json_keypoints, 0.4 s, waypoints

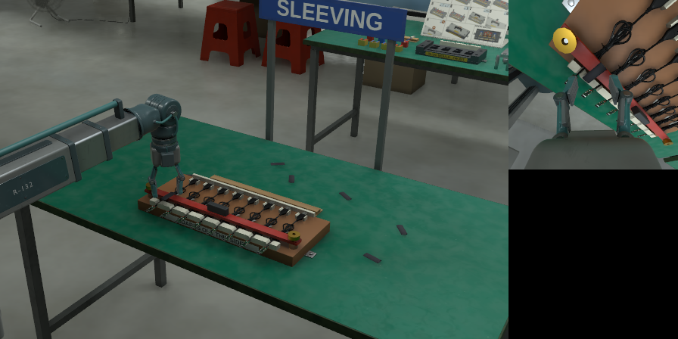R 598 258 78, 0 0 -100, 99 -13 0, 54. Base. Camera 186 -1218 903, 37 81 -45, 91 -41 1
{"arm": {"points": [598.0, 258.0, 197.9, 561.4, 262.8, 77.9, 634.5, 253.2, 77.9]}, "base": [0.0, 0.0, 0.000]}

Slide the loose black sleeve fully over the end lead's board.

{"arm": {"points": [586.9, 257.3, 195.5, 565.6, 287.3, 75.5, 608.4, 227.4, 75.5]}}
